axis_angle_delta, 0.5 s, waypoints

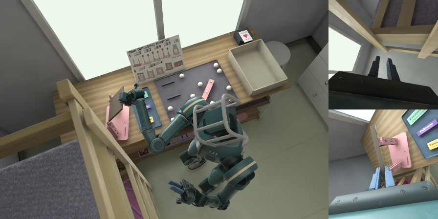R 368 -519 401, 39 -48 -79, -67 45 -60, 11. L 395 89 567, 44 -57 69, 24 82 53, 20. Base. Camera 454 247 1800, -18 -37 -91, -84 54 -6

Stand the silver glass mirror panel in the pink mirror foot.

right position: 1.2 0.7 -0.6; rotation: -0.42 0.81 -0.42 6.2; gripper: 0.0
left position: 0.0 0.0 0.0
base: 0.0 0.0 0.0
